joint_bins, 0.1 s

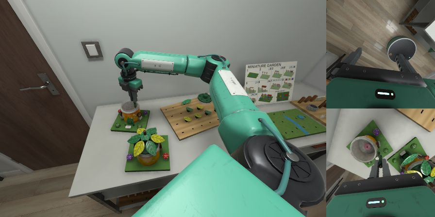R joints 94 45 -86 97 -87 96 -58, 611 -239 209, -1 0 -100, -94 -35 1, 11. L joints 31 114 -19 121 115 -91 21, 359 503 313, 0 0 -100, 0 -100 0, 110. Torso joints 601. Base. Head -38 42. Camera 120 -51 599, 58 -46 -67, -61 -79 0

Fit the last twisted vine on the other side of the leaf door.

132 118 125 119 131 126 132 0 127 129 134 126 131 124 128 255 120 128 128 128 128 128
